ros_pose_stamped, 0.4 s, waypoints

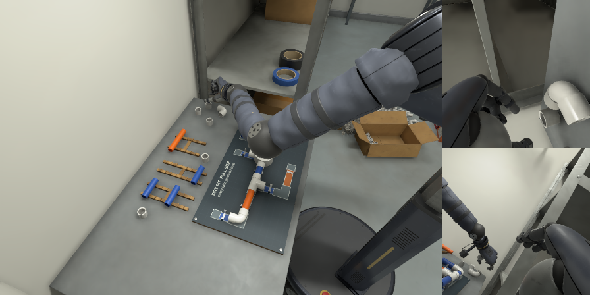R 258 -101 151, 61 61 -50, 36 35 86, 96, tips 15 -12 123, 21 106 124, 4 106 125, -13 107 122, -28 104 102. L 697 220 60, 73 42 -54, -50 87 0, 23, tips 15 -20 124, 15 -73 125, 7 -44 74, -10 -41 66, -21 -39 59. Camera -36 718 700, 54 -41 -73, -61 -79 -1
right_pose: {position: {x: 0.2584, y: -0.1014, z: 0.1515}, orientation: {x: 0.333, y: 0.800, z: 0.460, w: 0.192}}
right_gripper: {position: 0.0960}
right_thumb: {thumb_x: 0.0150, thumb_y: -0.0121, thumb_z: 0.1231}
right_index: {index_x: 0.0211, index_y: 0.1057, index_z: 0.1242}
right_middle: {middle_x: 0.0040, middle_y: 0.1064, middle_z: 0.1253}
right_ring: {ring_x: -0.0125, ring_y: 0.1067, ring_z: 0.1216}
right_little: {little_x: -0.0281, little_y: 0.1044, little_z: 0.1022}
left_pose: {position: {x: 0.6970, y: 0.2200, z: 0.0600}, orientation: {x: -0.227, y: 0.848, z: 0.125, w: 0.462}}
left_gripper: {position: 0.0231}
left_thumb: {thumb_x: 0.0150, thumb_y: -0.0203, thumb_z: 0.1242}
left_index: {index_x: 0.0150, index_y: -0.0732, index_z: 0.1251}
left_middle: {middle_x: 0.0067, middle_y: -0.0435, middle_z: 0.0737}
left_ring: {ring_x: -0.0100, ring_y: -0.0406, ring_z: 0.0661}
left_little: {little_x: -0.0215, little_y: -0.0387, little_z: 0.0592}

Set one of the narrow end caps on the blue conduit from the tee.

right_pose: {position: {x: 0.2585, y: -0.1020, z: 0.1514}, orientation: {x: 0.334, y: 0.800, z: 0.460, w: 0.193}}
right_thumb: {thumb_x: 0.0149, thumb_y: -0.0120, thumb_z: 0.1231}
right_index: {index_x: 0.0211, index_y: 0.1056, index_z: 0.1243}
right_middle: {middle_x: 0.0039, middle_y: 0.1063, middle_z: 0.1253}
right_ring: {ring_x: -0.0126, ring_y: 0.1067, ring_z: 0.1216}
right_little: {little_x: -0.0282, little_y: 0.1043, little_z: 0.1022}
left_pose: {position: {x: 0.6963, y: 0.2228, z: 0.0603}, orientation: {x: -0.051, y: 0.877, z: 0.027, w: 0.478}}
left_gripper: {position: 0.0233}
left_thumb: {thumb_x: 0.0152, thumb_y: -0.0206, thumb_z: 0.1242}
left_middle: {middle_x: 0.0066, middle_y: -0.0435, middle_z: 0.0738}
left_ring: {ring_x: -0.0101, ring_y: -0.0408, ring_z: 0.0657}
left_little: {little_x: -0.0206, little_y: -0.0389, little_z: 0.0590}
